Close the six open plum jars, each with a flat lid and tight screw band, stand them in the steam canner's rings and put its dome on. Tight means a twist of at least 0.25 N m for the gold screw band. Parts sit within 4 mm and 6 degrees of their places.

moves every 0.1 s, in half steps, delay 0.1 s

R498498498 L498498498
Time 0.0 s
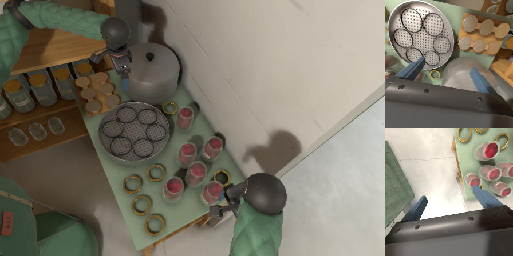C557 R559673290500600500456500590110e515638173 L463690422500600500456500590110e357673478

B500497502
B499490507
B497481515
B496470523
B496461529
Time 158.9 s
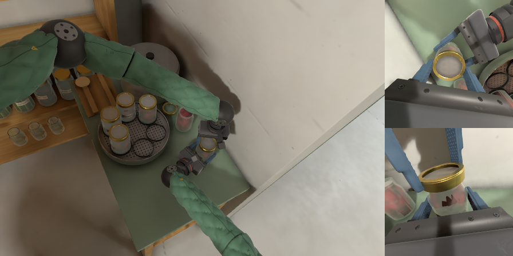C557 R558734377568517571572500431076e575667239 L555721375500600500401500515071e437614376

L496502499500608500500
L496502499500610500500e515524490
L494502499500608500500
L494502499500608500500
L494502499500610500500e513530492
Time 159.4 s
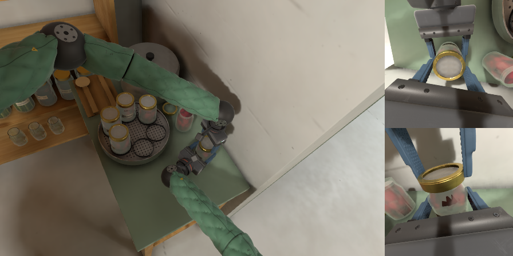C557 R558734377568517571572499431076e575666239 L555721374500600500461500592071e437616376

L494502501500608500500
L494502501500606502500e515524490
L494502501500608500500
L494502501502610500500e515524492
L494502501502610500500e515518490
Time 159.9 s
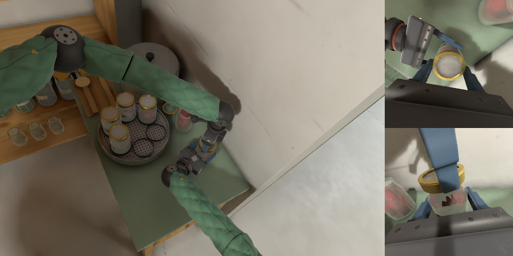C557 R558734378568517571572499431076e575667239 L555721374500600500557500582071e436618376

L494502503500608500500
L494502503500608500500e513520490
L494502501502610500500
L494502503502608500500
L494502503500610500500e513526492
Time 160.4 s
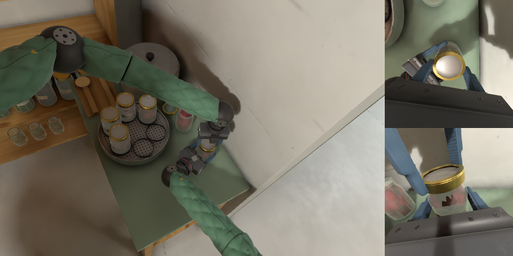C557 R558734378568517571572500431076e575666239 L555721374500600500600500496071e436619376

L496502503500608500500
L496502503502606500500e515516490
L496502503502602500500
L496502503500592500511
L496502501500560500500e513520490
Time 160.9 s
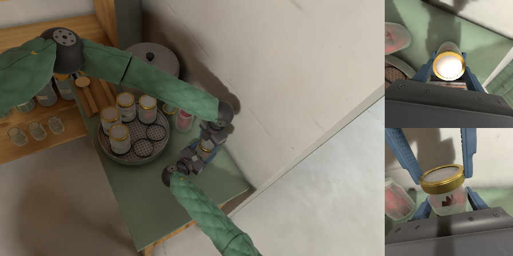C557 R558734378568517571572500431076e575666239 L555721374500600500551500414071e435620376

L496502501500526500500
hold
hold
hold
L498498498500498500500
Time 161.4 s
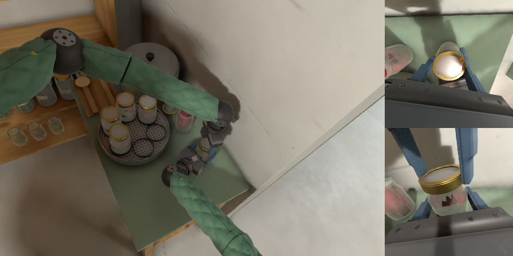C557 R558734378568517571572500431076e575666239 L554722374500600500526500403082e435621376

L498494498502470500500
L498490498502434500500e513512490
L496492499500410498500e513508492
L496494501500400498500e517510491
L498496500500394500500
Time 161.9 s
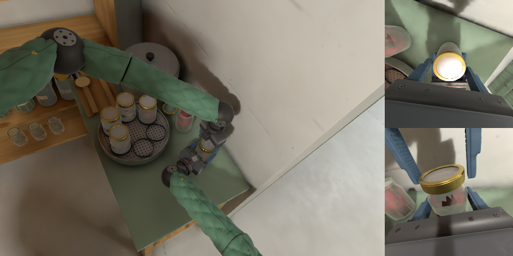C557 R558734377568517571572500431076e575666239 L555721374500600500563500422082e435620377

L498496498500392500500e518516489
L498498498500392500500
L498496498500396500500e518512489
L496496499500396500500
L498494500500392500500e518512489
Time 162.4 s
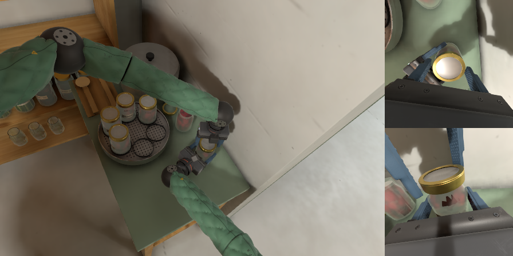C557 R558734377568517571572500431076e575667239 L555722374500600500598500519082e436619376

L498498498500392500500
L498496498500392500500e518512489
L496498499500392500500
L498496498500396500500e518512489
L496498499500400500500
